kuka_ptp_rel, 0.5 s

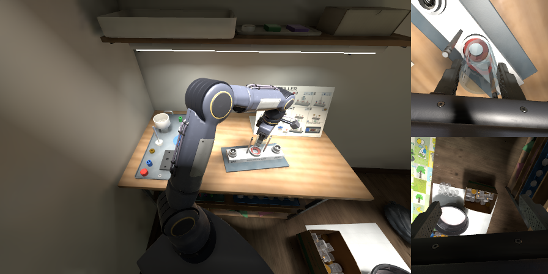R joints -20 -8 -25 102 -24 85 26, 326 -345 242, 0 0 -100, 47 88 0, 110. L joints -19 34 -8 77 -16 74 111, 528 153 155, -1 0 -100, -100 -7 1, 49. Torso joints 454. Base. Head 43 47. Camera 31 54 647, 50 46 -73, 68 -73 0

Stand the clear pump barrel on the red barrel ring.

L: PTP_REL {A1 0.61, A2 0.87, A3 -0.09, A4 -0.54, A5 0.08, A6 -0.52, A7 -0.53}
L: GRIP(46.4)
